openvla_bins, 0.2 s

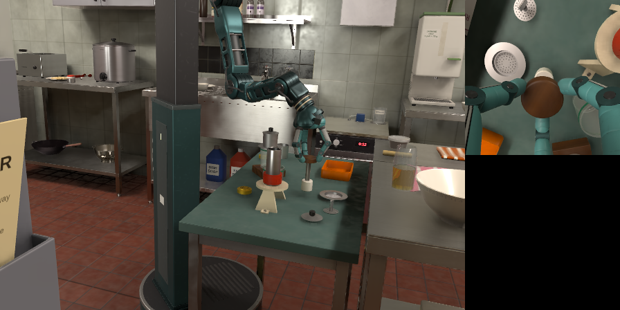R 241 7 1325, 2 99 11, -92 -3 40, 42, tips 0 -29 152, 25 14 152, -26 15 152. Base. Camera 1278, 3 -96 -26

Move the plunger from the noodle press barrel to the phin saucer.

128 138 130 130 128 127 48 128 128 128 128 129 128 128 128 128 128 128 128
